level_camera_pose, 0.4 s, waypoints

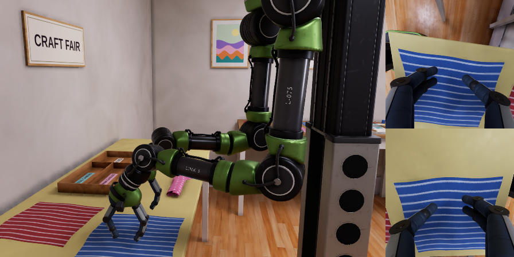R -168 457 1039, 0 100 0, 100 0 -7, 47, tips 0 -32 146, 12 31 146, -12 31 146. L -185 457 831, 0 100 0, -100 0 7, 46, tips 0 32 145, 12 -31 146, -12 -31 147. Base. Camera 1326, 0 18 98, 100 -1 0
R458614510500600500600500493047t500500500i500500500m500500500 L454614458500600500400500507046t500500500i500500500m500500500 B500500500

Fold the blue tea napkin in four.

R457628512500600500600500492047t500499500i500501500 L452627460500600500400500508047t500501500i500499500m500499500
